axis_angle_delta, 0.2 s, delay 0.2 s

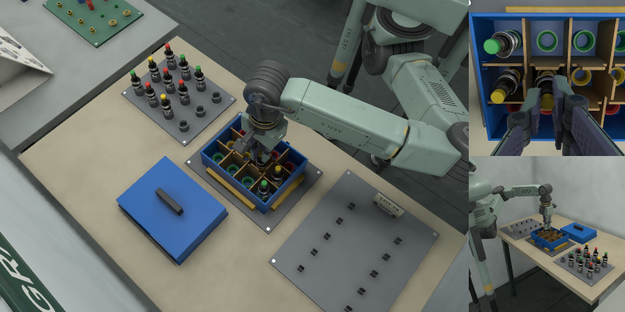R 596 -127 109, 0 0 -100, -13 -99 0, 11. Base. Camera 973 79 890, -38 -29 -88, -57 82 -2

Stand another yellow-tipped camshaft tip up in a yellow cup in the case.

position: -0.1 0.0 -1.2; rotation: -0.38 -0.90 0.20 0.1; gripper: 0.0
base: 0.0 0.0 0.0
